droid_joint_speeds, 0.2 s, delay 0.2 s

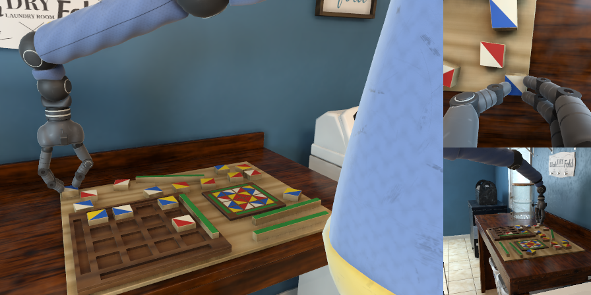R joints 85 -10 -122 31 -69 24 61, 993 85 949, -1 1 -100, 25 97 1, 19, tips 0 -22 176, 15 20 178, -15 19 178. Torso joints 888. Base. Camera 76 325 1310, 72 -63 -29, -66 -75 1

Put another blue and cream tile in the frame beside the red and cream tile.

[0.17, 0.26, 0.18, 0.59, -0.02, -0.21, 0.02, 0.97, 0.000, 0.000, 0.000, 0.000, 0.000, 0.000, 0.000, 0.000, 0.000, -0.001, 0.000, 0.000, 0.00]
